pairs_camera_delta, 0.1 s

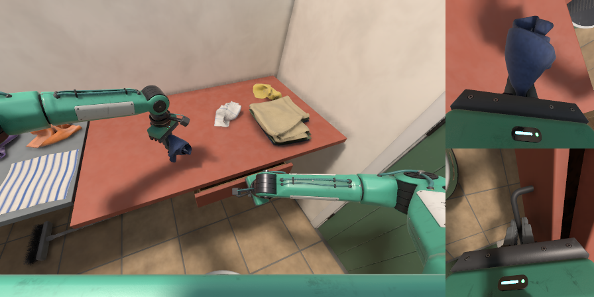R 119 192 779, -12 35 93, -33 -90 29, 10. L -212 -14 712, -1 65 76, -42 69 -60, 13. Base. Head 0 48. Camera 1444, 0 -67 -75

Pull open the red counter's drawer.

R: position x=+3 y=+5 z=-4 rotation rx=-0.6 ry=+0.3 rz=+0.3 grip=-10 | L: position x=+0 y=+0 z=+2 rotation rx=-0.1 ry=+0.1 rz=+0.1 grip=-6 | head pan=-0.1 tilt=+0.0
